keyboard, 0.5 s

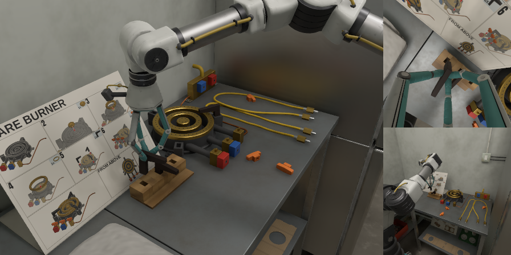R -113 533 723, -2 100 1, 45 0 90, 5, tips 0 -14 198, 4 5 197, -4 5 197. Base. Camera 1489, 0 53 85, 100 0 0

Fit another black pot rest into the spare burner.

> d21 r35 w57 i1 q37 l1 z39 index 1 -1 0
